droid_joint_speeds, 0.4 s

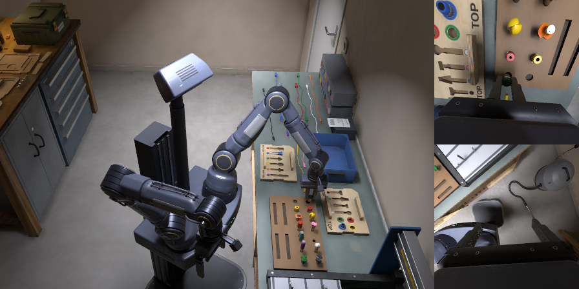R joints -27 -11 -21 97 -24 96 5, 312 -318 358, 0 0 -100, 0 -100 0, 110. L joints 16 26 -3 107 -26 43 -61, 418 343 68, 0 0 -100, -88 -48 0, 20. Torso joints 537. Base. Camera 686 -892 1426, -39 64 -66, 85 52 0

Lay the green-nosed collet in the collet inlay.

[0.00, 0.00, 0.00, 0.00, 0.00, 0.00, 0.00, 0.00, -0.12, 0.29, 0.08, -0.63, 0.09, 0.39, 0.01, 0.86, 0.000, 0.000, 0.000, 0.000]
